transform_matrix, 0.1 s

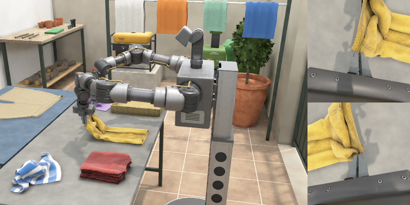R 666 -78 122, 10 28 -96, 99 -2 10, 2. L 658 77 120, 10 -27 -96, -100 -3 -9, 4. Base. Camera -21 1690 923, 16 -92 -37, -98 -18 1
right matrix: -0.008 0.995 0.101 0.666 0.961 -0.021 0.275 -0.078 0.276 0.099 -0.956 0.122; gripper: 0.002
left matrix: 0.006 -0.995 0.096 0.658 -0.961 -0.033 -0.273 0.077 0.275 -0.091 -0.957 0.120; gripper: 0.004
base: 0.000 0.000 0.000

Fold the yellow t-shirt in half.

right matrix: -0.006 0.995 0.098 0.665 0.961 -0.021 0.277 -0.078 0.277 0.096 -0.956 0.124; gripper: 0.001
left matrix: 0.005 -0.995 0.097 0.657 -0.961 -0.032 -0.273 0.076 0.275 -0.092 -0.957 0.122; gripper: 0.003
